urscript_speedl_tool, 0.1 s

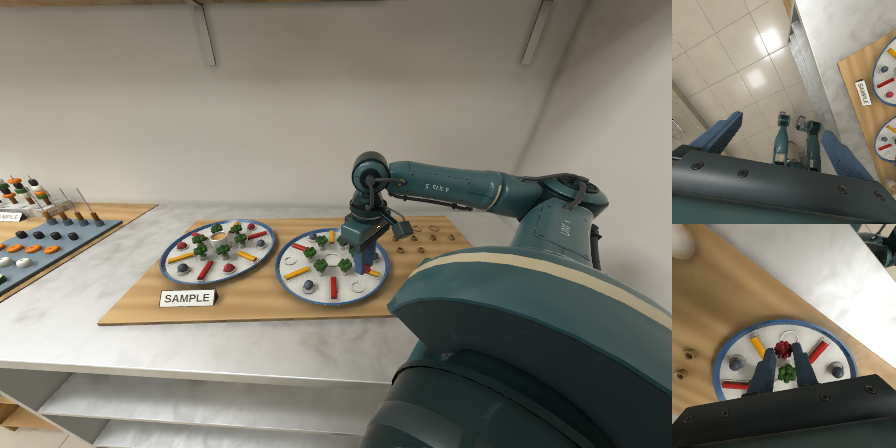R 62 335 376, 1 100 -1, -65 0 -76, 24. L -506 57 55, 0 100 0, 66 0 75, 110. Base. Head -49 32. Camera 426, 0 52 85, 100 0 0

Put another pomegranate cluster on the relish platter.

speedl(in_tool([-0.019, 0.022, 0.009, -0.02, -0.01, 0.04]), a=5) # right
rq_move(203) # right
speedl(in_tool([0.000, 0.000, 0.000, 0.00, 0.00, 0.00]), a=5) # left
rq_move(0) # left
set_base([0.000, 0.000, 0.00])
set_head([0.00, 0.00])
